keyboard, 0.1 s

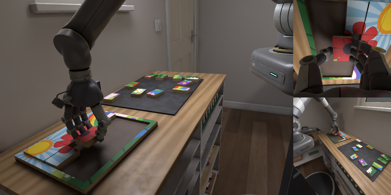R -202 318 554, -3 100 1, -86 -3 51, 48, tips 0 -38 175, 30 34 178, 0 34 178, -30 34 178. Base. Camera 385, -3 36 93, 100 8 0

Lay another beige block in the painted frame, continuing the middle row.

> f7 w1 x15
